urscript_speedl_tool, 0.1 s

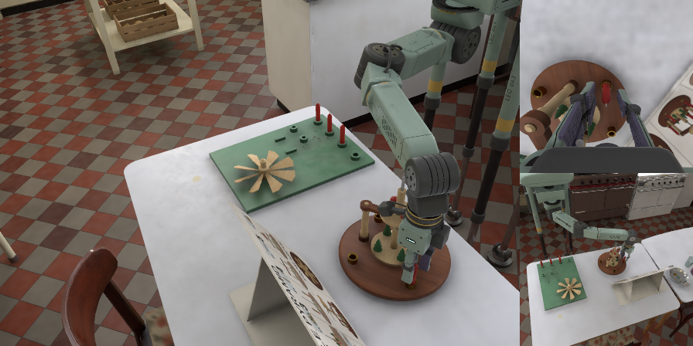R 237 763 582, 0 100 0, -65 0 -76, 36. Base. Camera 846, -6 64 77, 100 9 0

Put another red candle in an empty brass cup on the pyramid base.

speedl(in_tool([-0.001, 0.001, -0.127, 0.00, 0.00, 0.00]), a=5)
rq_move(179)
set_base([0.000, 0.000, 0.00])
